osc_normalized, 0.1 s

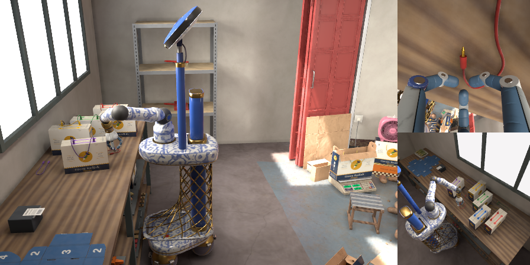R 405 -77 27, -18 -10 -98, 6 -99 9, 20, tips 0 -18 132, 16 9 132, -15 9 133. Base. Camera -29 2241 1039, -6 -93 -36, -100 7 -1

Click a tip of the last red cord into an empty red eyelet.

[0.005, 0.002, -0.042, -0.009, 0.013, 0.009, 0.71, 0.000, 0.000, 0.000, 0.000, 0.000, 0.000, 0.000, 0.000, 0.000, 0.000, 0.000, 0.000]
